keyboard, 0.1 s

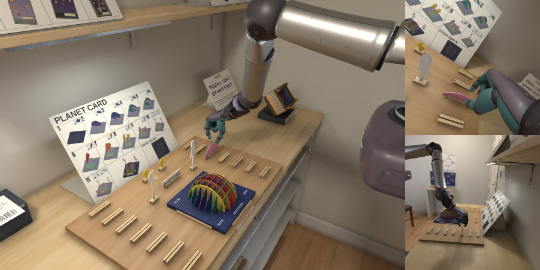R 49 542 979, -9 100 5, -77 -10 63, 10, tips 15 29 124, 15 65 126, 6 43 74, -10 40 66, -21 39 60. Base. Camera 632, 1 48 88, 100 -1 0

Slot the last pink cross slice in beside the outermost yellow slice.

-
